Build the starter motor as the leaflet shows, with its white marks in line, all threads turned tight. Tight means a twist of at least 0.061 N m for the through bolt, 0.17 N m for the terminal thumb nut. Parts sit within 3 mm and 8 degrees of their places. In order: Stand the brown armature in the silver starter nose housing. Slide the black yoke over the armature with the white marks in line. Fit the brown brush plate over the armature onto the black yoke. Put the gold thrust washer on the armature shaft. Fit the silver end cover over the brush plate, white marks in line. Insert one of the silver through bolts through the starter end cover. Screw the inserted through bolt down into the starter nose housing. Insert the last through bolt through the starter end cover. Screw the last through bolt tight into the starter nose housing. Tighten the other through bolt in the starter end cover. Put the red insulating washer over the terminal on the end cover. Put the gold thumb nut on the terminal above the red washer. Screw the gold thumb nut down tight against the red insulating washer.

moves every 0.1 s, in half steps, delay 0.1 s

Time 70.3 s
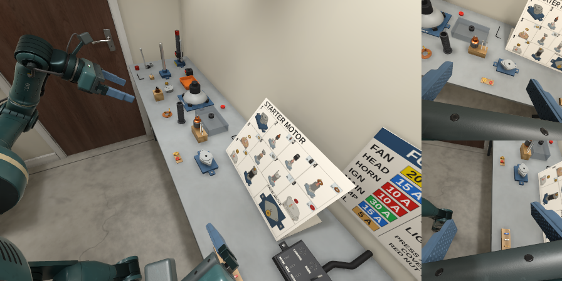C545 R492593276479566572576465554110e497609183 L439582384569563535549495413110e350602374

hold
B503502500
B512507500
B524513500
B535519500
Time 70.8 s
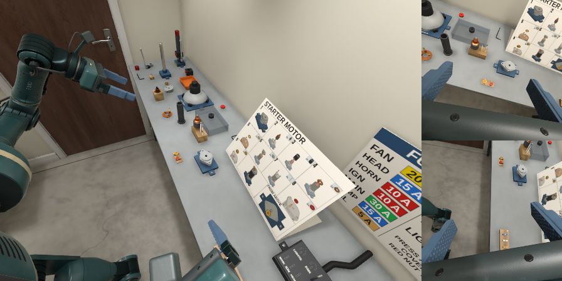C545 R494592278479566572576465554110e498609185 L441581387569563535549495413110e351602376

B544524500
B550527500
B553529500
B554529500
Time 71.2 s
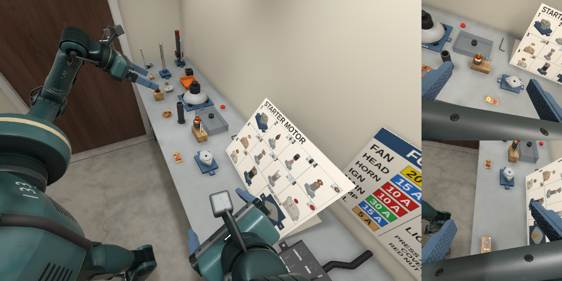C545 R509593296479566572577465554110e511609200 L456582405569563535549495413110e364602391

B552528499
B547525499
B539522500
B529516500
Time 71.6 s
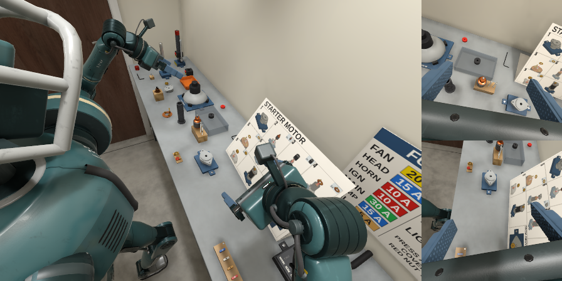C545 R526593315479566572577466554110e528609220 L472582424569564535549495413110e381602411

B519510500
hold
hold
hold
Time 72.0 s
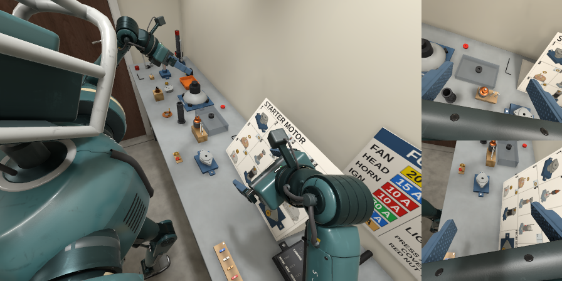C545 R531593321479566572577466554110e535609228 L477582430569564535549495413110e388602419

hold
hold
hold
hold
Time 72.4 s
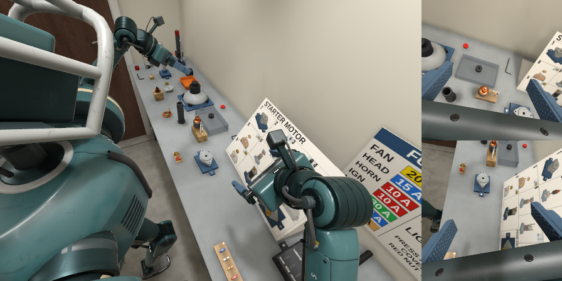C545 R530593321479566572577465554110e534609228 L477582429569563535549495413110e388602419

L505530503501516504460
L510562506502534508460
L512586507503546512460
L512600505503554514460
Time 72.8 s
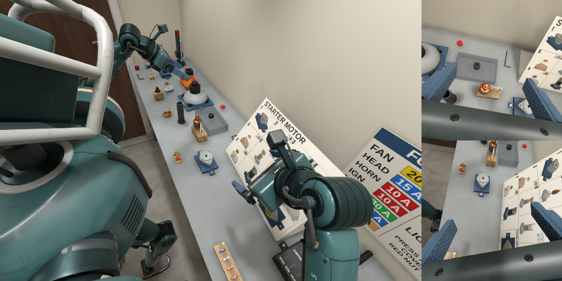C545 R530593321479566572577465554110e535609228 L478591430571566524534497406093e386606417

L512606505504556516464
L512606505504558516500
L510608506504558516500e496494501
L508606506505558513500e502482510
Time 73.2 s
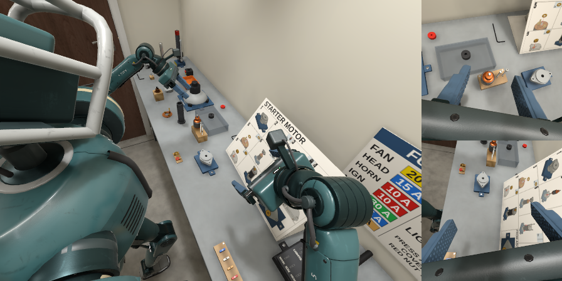C545 R530593321479566572577465554110e535609228 L481614431567574494491501400057e384612413

L506604509505556513500
L506598509505554513500
L504582507505546511500
L501560506504534509500
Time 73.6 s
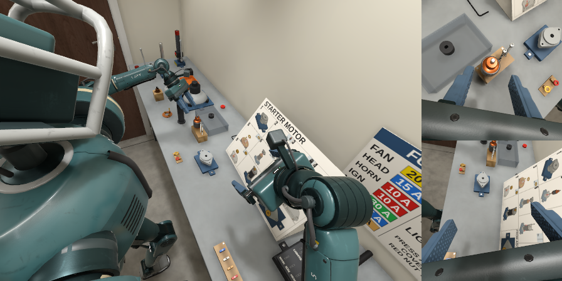C545 R530593321479566572577465554110e535609228 L483635433553580471451501413053e386607417

L499532504501518506500
L499510502500506502500
L500500500
hold
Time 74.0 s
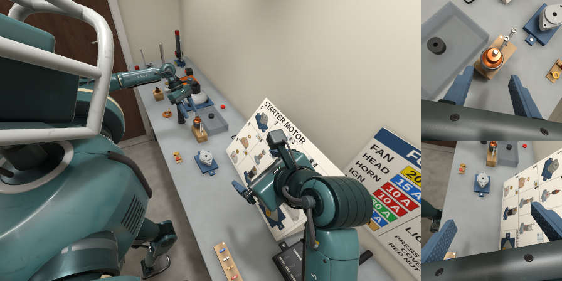C545 R530593321479566572577465554110e535609228 L483642434546582466441500419053e390601420

hold
hold
L516520490
L532542480
L534546479e521460517
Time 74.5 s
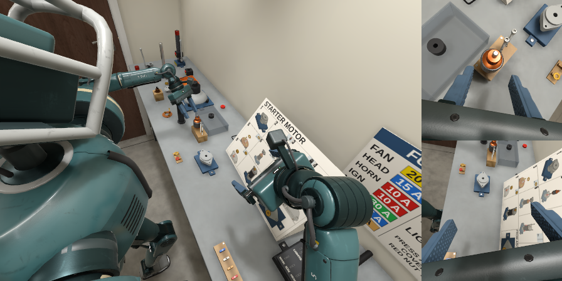C545 R530593321479566572577465554110e535609228 L485643433547582466441500419053e391601421

L527540483
L519534487e519474512
L514526490e516508504
L509516494e506512500
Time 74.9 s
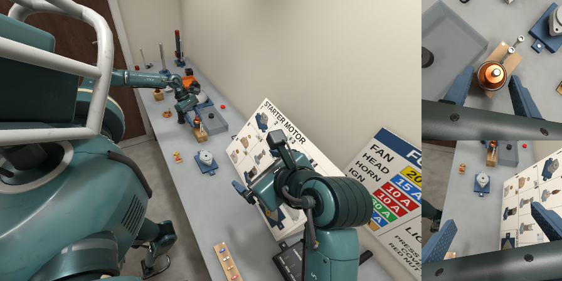C545 R530593321479566572577465554110e535609228 L491652429546582466441500419053e395593424

Le502506500
hold
hold
L500500502502500500460
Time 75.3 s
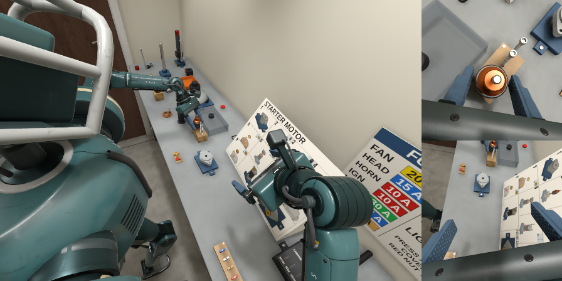C545 R530593321479566572577465554110e535609228 L492654428547582466441500419053e396595424

L500500500502500500460
L500500500500500500460
L500500498498500500460
hold
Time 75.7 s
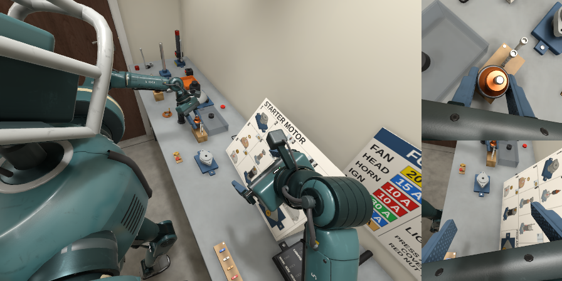C545 R530593321479566572577465554110e534609228 L492654428547582467441500419040e396594424

hold
L500496500
L502480500e496498499
L502458500e493502498
L502444500e493500498
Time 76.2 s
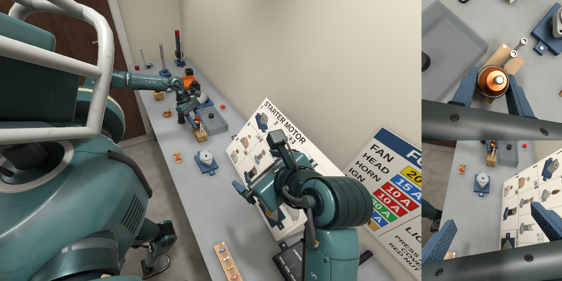C545 R530593321479566572577465554110e535609228 L492653428547582466441500419040e396595424

L497442497e491502496
L483458482e477540483
L466476465500498500500
L468484446498494499500
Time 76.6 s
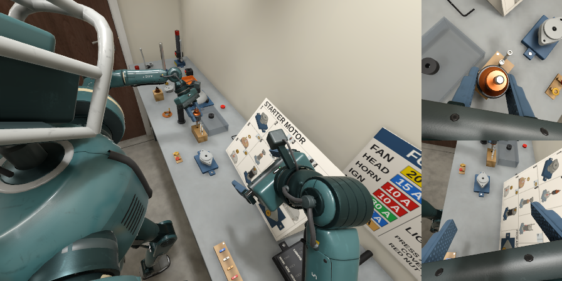C545 R530593321479566572577465554110e535609228 L491642426546582466441500419040e393598422

L480486429498492499500
L502492419500492500500
L520496417500492500500
L534502421500494498500
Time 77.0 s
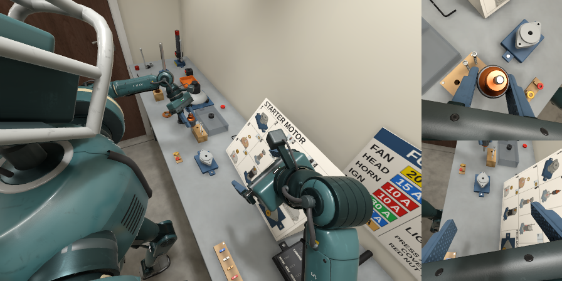C545 R530593321479566572577465554110e535609228 L486640412548582469446500416040e387608416

L540504428498494499500
L535502442498494499500e528442530
L528502456e530436528
L515500476500498500500
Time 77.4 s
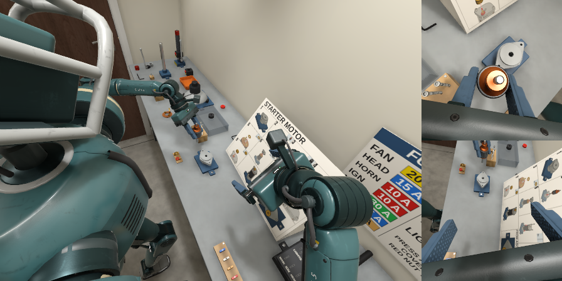C545 R530593321479566572577465554110e535609228 L494641397550582471450500413040e391600421

L505498495
hold
hold
L513498484
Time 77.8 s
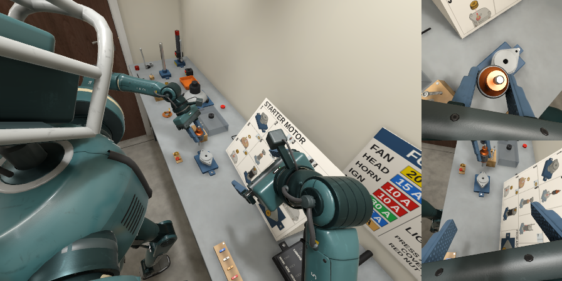C545 R530593321479566572577465554110e535609228 L495642394550582472451500413040e394594423

L523500467e560360524
L529500458e584350516
L529502451e590394504
L523502459e570438499
